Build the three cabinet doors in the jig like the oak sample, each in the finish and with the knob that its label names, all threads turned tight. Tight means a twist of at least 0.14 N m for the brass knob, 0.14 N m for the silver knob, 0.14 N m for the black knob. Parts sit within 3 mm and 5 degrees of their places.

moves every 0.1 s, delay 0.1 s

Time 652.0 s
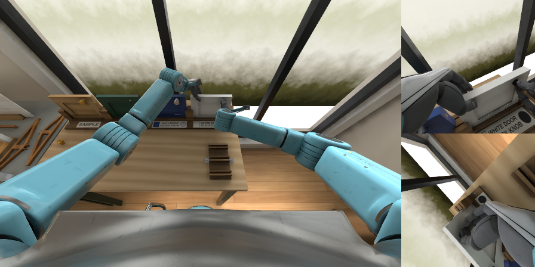C556 R530618375501499600513599500015t507532623i525558624m506565625e581584290 L499616383542591500500500400013t515467624i524440625m506439625e443581295 E500556

Rt516535483m499480490
Rt516535484m499480491
R498501500500499504500t516535484
R498501500500499510500t516536483
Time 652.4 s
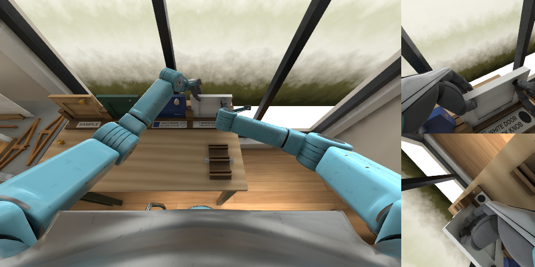C556 R530618375501500600512599500015t508531623i524559624m505564625e582584290 L499616383542591500500500400013t515467624i524440625m506439625e443581295 E500556

R498501500500500514500
R499501500500500515500
R498500500500500512500
R498500500
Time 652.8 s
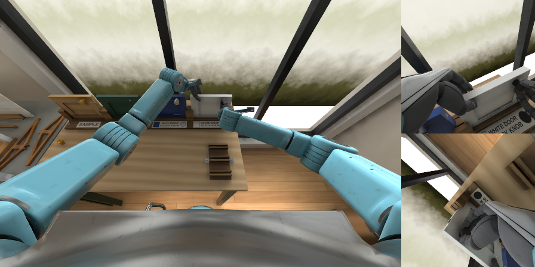C556 R530618374501500600496600500015t510531624i524559624m505565625e585585287 L499616383542591500500500400013t515467624i524440625m506439625e443581295 E500556

Rt516536483m500479490
hold
hold
Rt503518494i499493498m500489496
